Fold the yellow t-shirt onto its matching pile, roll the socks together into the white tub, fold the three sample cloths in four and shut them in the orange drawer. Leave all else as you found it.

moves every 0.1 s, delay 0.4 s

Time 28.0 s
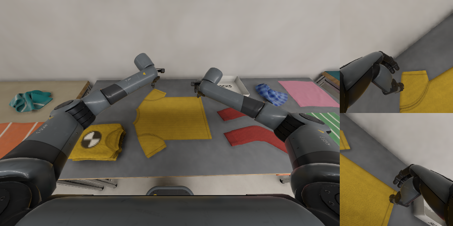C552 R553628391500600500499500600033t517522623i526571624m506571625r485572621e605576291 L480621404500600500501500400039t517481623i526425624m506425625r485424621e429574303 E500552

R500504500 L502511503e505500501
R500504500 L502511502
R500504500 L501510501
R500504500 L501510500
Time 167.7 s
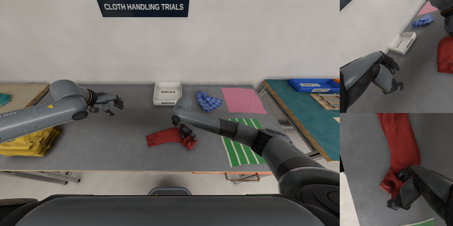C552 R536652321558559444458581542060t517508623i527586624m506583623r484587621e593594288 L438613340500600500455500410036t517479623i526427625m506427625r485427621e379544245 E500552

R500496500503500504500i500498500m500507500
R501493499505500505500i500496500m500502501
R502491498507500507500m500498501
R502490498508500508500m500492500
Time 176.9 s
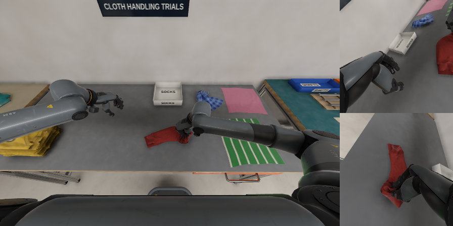C552 R528648324529595489411531532000t515536624i524550625m506550625r487548621e613581280 L438613340500600500455500410036t517479623i526427625m506427625r485427621e379544244 E500552

R492503502497494487500
R492503502497494488500
R493504501498495488500
R494504501499496489500
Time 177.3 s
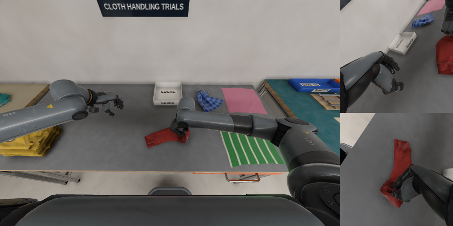C552 R524649326550586488417552520000t515536624i524550625m506550625r487548621e601581292 L438613340500600500455500410036t517479623i526427625m506427625r485427621e379544244 E500552

R494504501499496490500
R495504501499496491500
R496504500499496491500
R497504500499497492500
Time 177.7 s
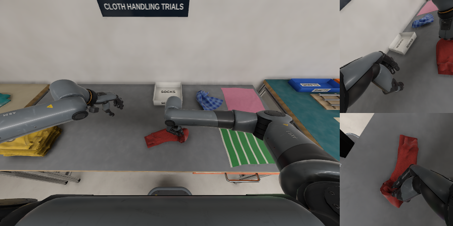C552 R521650327566574489427567511000t515536624i524550625m506550625r487548621e589581299 L438613340500600500455500410036t517479623i526427625m506427625r485427621e379544244 E500552

R497503500500498494500
R498501500500498497500
R499500500500499499500
hold
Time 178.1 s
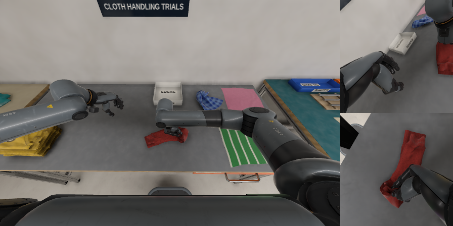C552 R520651327577563492437577506000t515536624i524550625m506550625r487548621e579581302 L438613340500600500455500410036t517479623i526427625m506427625r485427621e379544244 E500552

hold
R498501500
R495502501
R493502501
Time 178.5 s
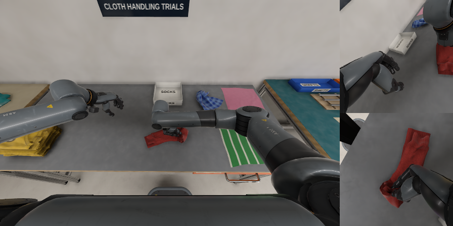C552 R519652328581559493441581504000t515536624i524550625m506550625r487548621e576581303 L438613340500600500455500411036t517479623i526427625m506427625r485427621e379544244 E500552

R492502500
R493502500
R494502500
R496501500
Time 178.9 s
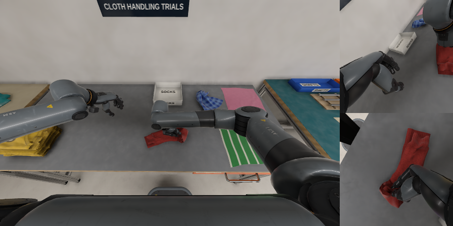C552 R518652328581559493441581505000t515536624i524550625m506550625r487548621e574582303 L438613340500600500455500411036t517479623i526427625m506427625r485427621e379544244 E500552

hold
hold
hold
R503499500t506533484i498481490m500493495r500503500
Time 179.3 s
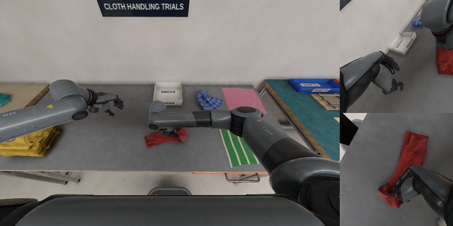C552 R515653328581559493441581505000t515536624i524550625m506550625r487548621e571582303 L438613340500600500455500410036t517479623i526427625m506427625r485427621e379544244 E500552

R504497500t504513495i500500499m500508500r499512501
R504496500t502487500i502523502m500521501r498527501e504495502
R503496500t502476501i503527500m500524501r497528500
R502497500t501471501i502524499m500519500
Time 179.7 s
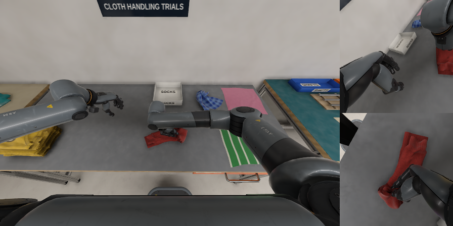C552 R514653328581559493441581505000t515536624i524550625m506550625r487548621e571582303 L438613340500600500455500411036t517479623i526427625m506427625r485427621e379544244 E500552

R501497499t500485500m500512499
R501496500i500504499
R500495500t500501500
R497495500500500501500
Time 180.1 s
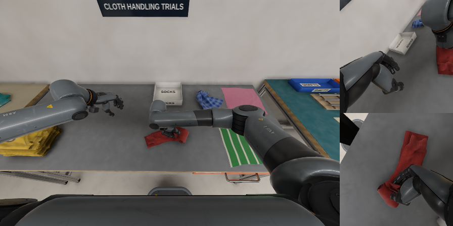C552 R516652328581559493441581505034t517522624i526573626m506572625r485575622e573581304 L438613340500600500455500411036t517479623i526427625m506427625r485427621e379544244 E500552

R494496500500500502500
R491496501500500504500
R489495501500500505500
R491494501501500506500
